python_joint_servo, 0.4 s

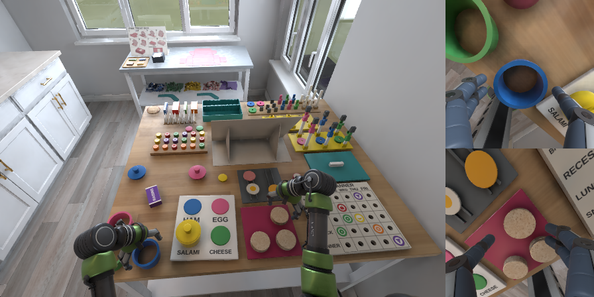R joints 14 6 109 -143 97 -59, 510 -258 943, 0 0 -100, -56 -83 0, 82, tips 0 -50 146, 12 49 147, -12 49 147. L joints 20 -15 127 37 -93 121, 385 262 920, 1 0 -100, 68 -73 0, 108, tips 0 63 146, 12 -61 147, -12 -62 147. Torso joints 683. Base. Camera 114 -4 1691, 70 -3 -71, -5 -100 0
right.servo_j([0.239, 0.101, 1.911, -2.491, 1.697, -1.024])
right.gripper.move(0.082)
right.move_thumb(0.000, -0.050, 0.146)
right.move_index(0.012, 0.049, 0.147)
right.move_middle(-0.012, 0.049, 0.147)
left.servo_j([0.351, -0.264, 2.212, 0.637, -1.615, 2.105])
left.gripper.move(0.108)
left.move_thumb(0.000, 0.063, 0.146)
left.move_index(0.012, -0.061, 0.147)
left.move_middle(-0.012, -0.062, 0.147)
torso.move(0.683)
base.move(0.000, 0.000, 0.000)

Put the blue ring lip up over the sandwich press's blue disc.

right.gripper.move(0.083)
left.servo_j([0.352, -0.277, 2.176, 0.637, -1.574, 2.074])
left.move_index(0.012, -0.062, 0.147)
